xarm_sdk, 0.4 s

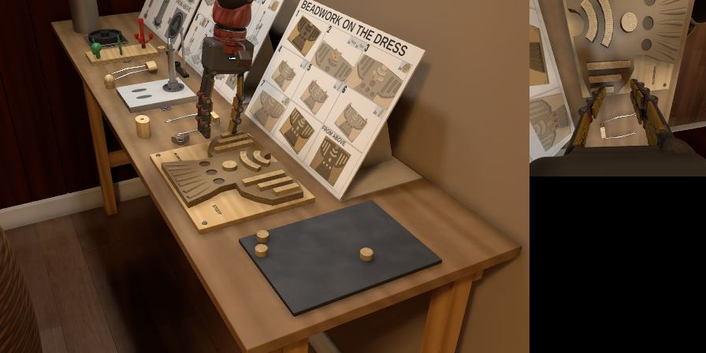R 706 94 59, -15 6 -99, -92 36 16, 53. Camera -22 -696 579, 63 58 -52, 67 -74 0
arm.set_servo_cartesian([705.8, 94.4, 58.8, 170.9, 0.0, -111.2])
arm.set_gripper_position(340)

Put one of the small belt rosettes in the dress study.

arm.set_servo_cartesian([704.7, 95.0, 72.1, 170.4, 0.1, -111.1])
arm.set_gripper_position(341)
